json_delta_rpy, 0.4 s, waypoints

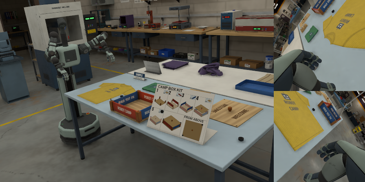R 513 -282 972, 0 0 -100, 99 11 0, 54, tips 13 7 104, 18 73 105, 4 75 105, -10 72 102. L 460 303 1011, -1 1 -100, -100 -3 1, 57, tips 13 -5 105, 18 -75 106, 3 -75 105, -10 -74 102. Base. Camera 2724 -1248 1613, -72 60 -34, 67 74 -10

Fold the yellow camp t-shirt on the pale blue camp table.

{"right": {"position": {"x": 87.9, "y": 63.6, "z": -65.0}, "rotation": {"roll": 0.2, "pitch": -0.2, "yaw": -6.2}, "grip": 0.62, "thumb": {"thumb_x": 0.0, "thumb_y": 0.4, "thumb_z": 0.1}, "index": {"index_x": 0.0, "index_y": -2.9, "index_z": 0.0}, "middle": {"middle_x": 0.0, "middle_y": -2.8, "middle_z": -0.1}, "ring": {"ring_x": 0.0, "ring_y": -0.4, "ring_z": 0.0}}, "left": {"position": {"x": 66.5, "y": -108.5, "z": -88.2}, "rotation": {"roll": -0.3, "pitch": -0.2, "yaw": -2.3}, "grip": 0.62, "thumb": {"thumb_x": -0.5, "thumb_y": -1.8, "thumb_z": 0.0}, "index": {"index_x": -0.1, "index_y": 3.9, "index_z": -0.5}, "middle": {"middle_x": 0.0, "middle_y": 4.5, "middle_z": 0.0}, "ring": {"ring_x": 0.0, "ring_y": 1.9, "ring_z": 0.0}}, "base": {"forward": 0.0, "left": -0.2, "turn_left": 0.0}}
